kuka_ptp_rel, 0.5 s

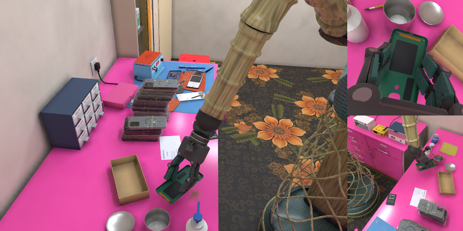R joints 121 -6 -13 114 -33 32 -151, 766 -282 95, 57 7 -82, 13 -99 1, 60. Torso joints 713. Camera 1152 179 795, -50 -64 -59, -79 61 1

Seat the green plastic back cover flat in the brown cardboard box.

PTP_REL {A1 -1.31, A2 10.18, A3 -2.31, A4 -9.37, A5 -33.82, A6 2.05, A7 5.40}
GRIP(59.3)
